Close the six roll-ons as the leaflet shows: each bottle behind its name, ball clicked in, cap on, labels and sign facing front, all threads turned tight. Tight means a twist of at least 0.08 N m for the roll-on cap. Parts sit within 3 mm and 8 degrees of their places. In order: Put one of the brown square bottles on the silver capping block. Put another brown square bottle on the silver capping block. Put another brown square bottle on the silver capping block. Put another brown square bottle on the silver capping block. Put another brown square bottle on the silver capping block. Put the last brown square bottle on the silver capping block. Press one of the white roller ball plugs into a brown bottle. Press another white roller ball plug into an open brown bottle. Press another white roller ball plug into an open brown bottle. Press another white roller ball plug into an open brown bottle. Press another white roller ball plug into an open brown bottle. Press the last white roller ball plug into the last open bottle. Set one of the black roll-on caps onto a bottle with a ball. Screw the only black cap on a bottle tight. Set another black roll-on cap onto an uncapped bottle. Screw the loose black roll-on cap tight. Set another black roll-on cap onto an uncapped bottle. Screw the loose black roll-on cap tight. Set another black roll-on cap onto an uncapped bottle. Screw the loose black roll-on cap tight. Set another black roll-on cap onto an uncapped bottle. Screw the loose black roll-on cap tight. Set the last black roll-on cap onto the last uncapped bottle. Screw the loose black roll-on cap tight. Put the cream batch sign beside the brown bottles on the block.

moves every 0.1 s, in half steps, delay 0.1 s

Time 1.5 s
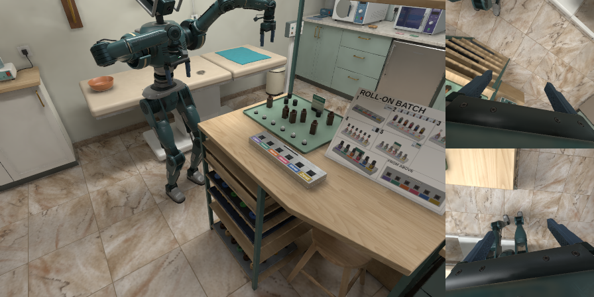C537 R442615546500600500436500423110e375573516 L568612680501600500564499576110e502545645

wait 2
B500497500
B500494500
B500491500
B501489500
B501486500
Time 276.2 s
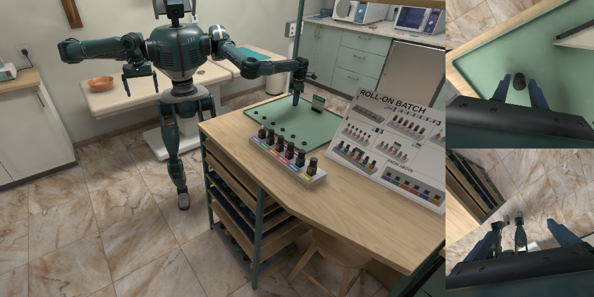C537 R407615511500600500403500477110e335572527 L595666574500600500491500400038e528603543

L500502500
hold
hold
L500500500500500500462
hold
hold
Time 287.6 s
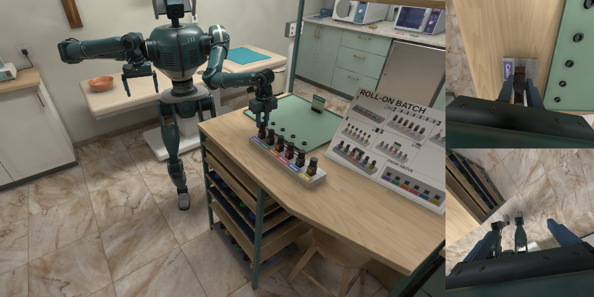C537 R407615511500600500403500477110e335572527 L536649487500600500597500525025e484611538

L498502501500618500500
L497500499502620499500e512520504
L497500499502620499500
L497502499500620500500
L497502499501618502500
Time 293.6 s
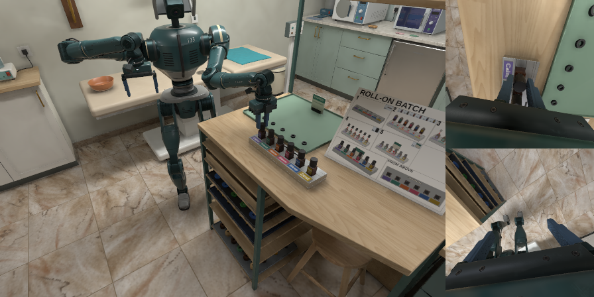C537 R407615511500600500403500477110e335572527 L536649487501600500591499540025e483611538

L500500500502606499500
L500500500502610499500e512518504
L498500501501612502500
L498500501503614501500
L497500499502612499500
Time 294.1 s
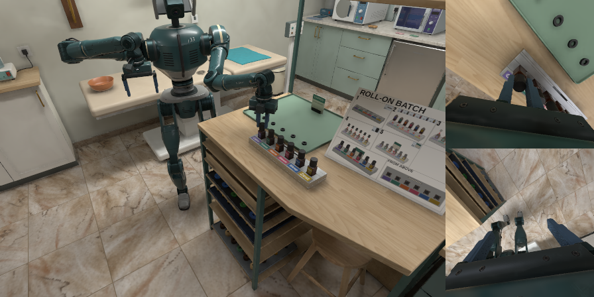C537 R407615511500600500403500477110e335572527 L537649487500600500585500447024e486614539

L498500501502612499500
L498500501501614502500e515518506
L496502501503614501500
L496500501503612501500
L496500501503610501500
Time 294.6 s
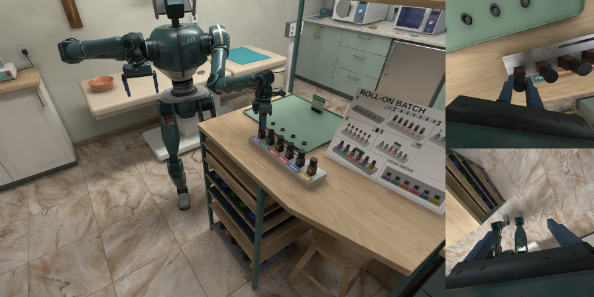C537 R407615511500600500403500477110e335572527 L537650487502600500498500400024e488618540

L496500501503612501500e521518506
L496500501503612501500
L499502503503612501500
L499502503503612501500
L499500503503610501500e507504502
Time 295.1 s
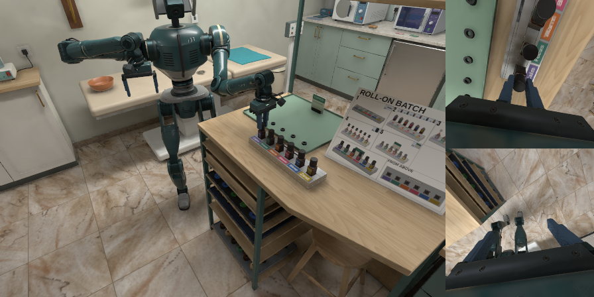C537 R407615511500600500403500477110e335572527 L536650487501600499414501450024e493623541

L499500503503612501500e499496498
L498500501502610499500e497498499
L498500501502608499500e500500500
L499500503502588499500
L499500503503566501500e502498499
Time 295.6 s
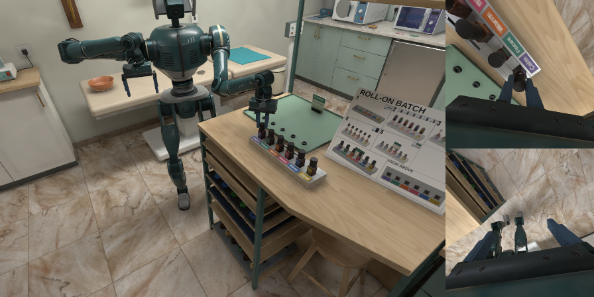C537 R407615511500600500403500477110e335572527 L536650487501600499411501545024e493624542

L499500503503554501500
L498500501503552501500e499496498
L498500501503552501500
L498500501502552499500e499498498
L499500503502552499500
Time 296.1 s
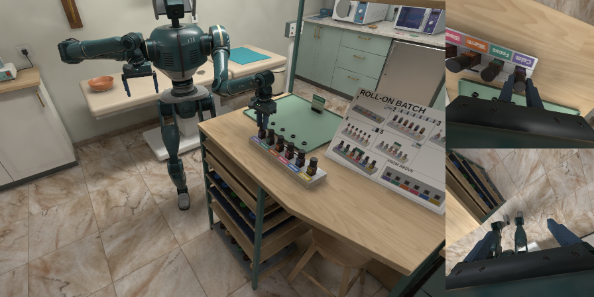C537 R407615511500600500403500477110e335572527 L536650487501600500444500583024e494624542

L499500503501552502500e500498500
L499500503503552501500
L498500501503552501500e499496498
L498500501503552501500
L498500501502552499500e499498498
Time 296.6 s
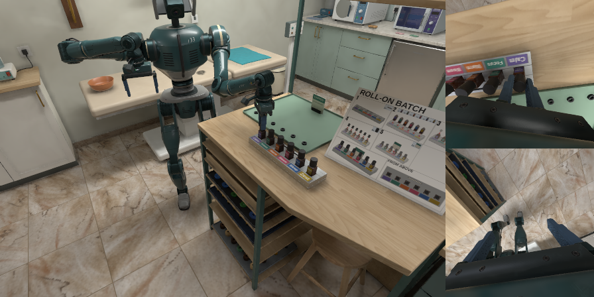C537 R407615511500600500403500477110e335572527 L536650487501600500485500599024e494624542

L499500503500552500500
L501500502501552502500e500498500
L500500500503552501500
L498500501502548499500e499496498
L498500501502530499500
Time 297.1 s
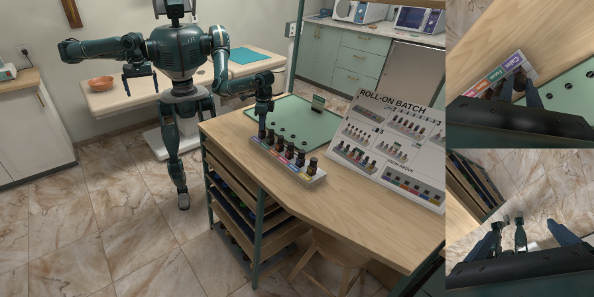C537 R407615511500600500403500477110e335572527 L536650487500600500532500595024e494624542

hold
hold
L501498502501500502500
hold
hold
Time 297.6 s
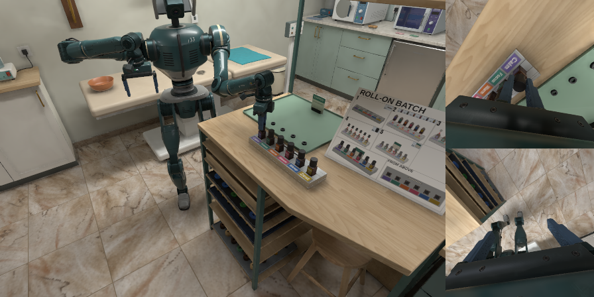C537 R407615511500600500403500477110e335572527 L536650487501600500545500589024e494624542

L498500501500500500510
L498500501500500500508
hold
hold
L502500499501492502500
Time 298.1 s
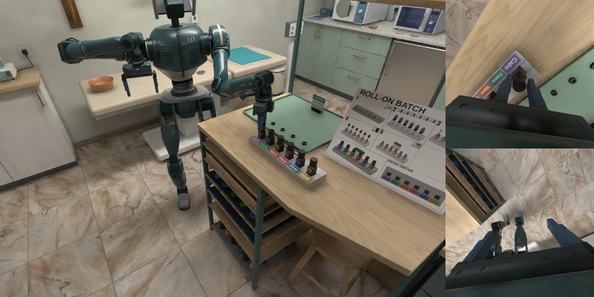C537 R407615511500600500403500477110e335572527 L536650487501600500545500589032e493624542

L500500500501456502500
L500500500500418500500
L500500500500400500500
L501500502500396500500
L500500500500396500500
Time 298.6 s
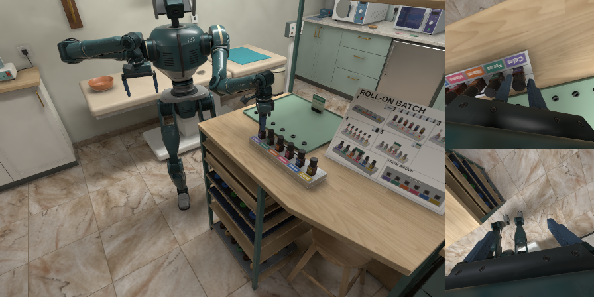C537 R407615511500600500403500477110e335572527 L536650487500600500487500599032e491621541

L500500500500396500500
L500500500498394501500
L500500500497394499500
L500500500500398500500
L500500500500404500500e495492497
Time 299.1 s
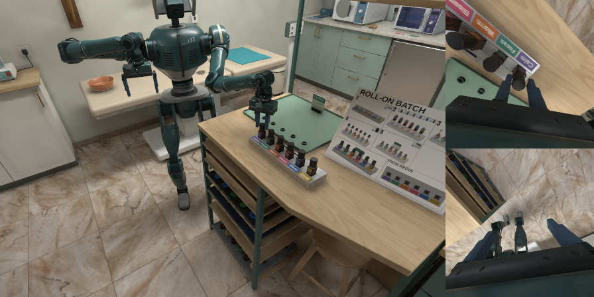C537 R407615511500600500403500477110e335572527 L536650487500600500412500547032e487617539

L501500502500438500500
L500500500
L500500500500496500500
hold
hold
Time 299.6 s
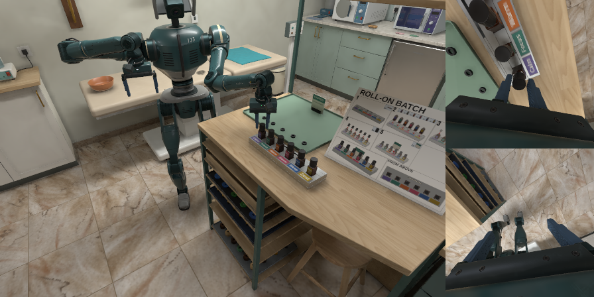C537 R407615511500600500403500477110e335572527 L536650487500600500401500511032e486615539

L500500500500524500468
L500500500500544500500
L500500500500554500500
L500500500500552500500
L500500500500552500500
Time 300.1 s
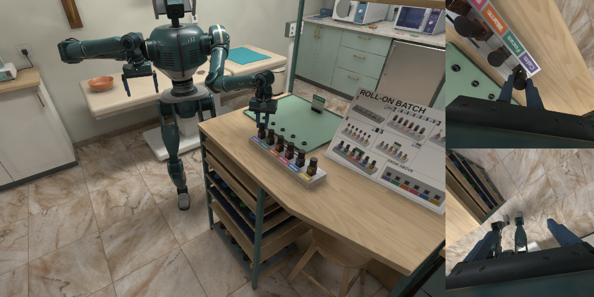C537 R407615511500600500403500477110e335572527 L536650487500600500409500541024e487616539

L500500500500552500500
L497500499500554500500
L497500499500554500500
L497500499500552500500
L497500499501552502500
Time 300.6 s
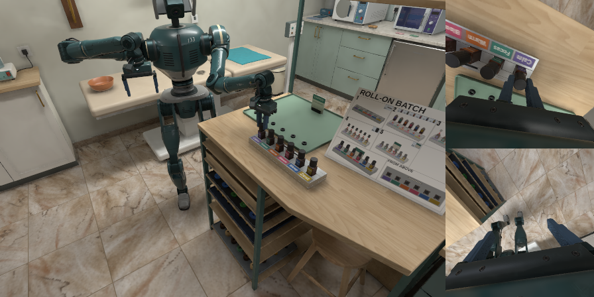C537 R407615511500600500403500477110e335572527 L536650487501600500438501579024e488618540

L498500501501554502500
L498500501501554502500
L497500499501554502500
L497500499501552502500
L496500499501552502500
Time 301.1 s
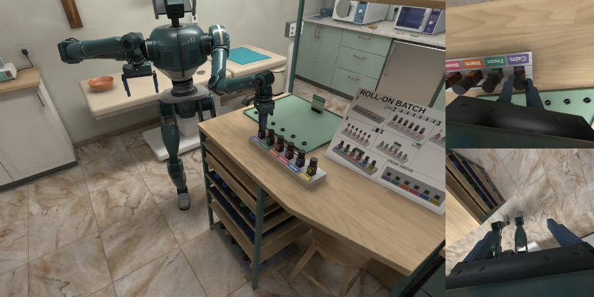C537 R407615511500600500403500477110e335572527 L537650487501600500483500599024e490620540

L496500501501552502500
L496500501501554502500e514512504
L498500501501554502500
L498500501503554501500
L498500501503548501500
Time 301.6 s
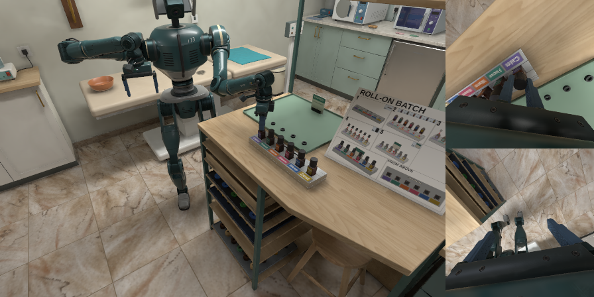C537 R407615511500600500403500477110e335572527 L536650487501600500532500595024e492623541

L498500501501530502500
hold
hold
L498500501500500500510
L498500501500500500508
